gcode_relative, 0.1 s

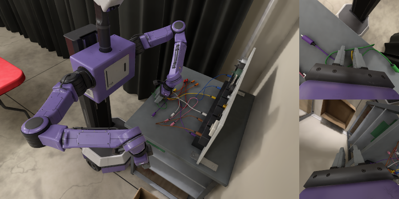R 543 -296 932, 20 21 -96, -72 70 0, 27. L 330 148 821, -34 -20 -92, -51 86 0, 27. Base. Camera 700 -607 1674, -34 61 -72, 82 56 8

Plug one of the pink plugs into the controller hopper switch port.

T2 G91 G1 X0.1 Y0.0 Z8.0 A0.0 B0.0 C-0.2 S27.2
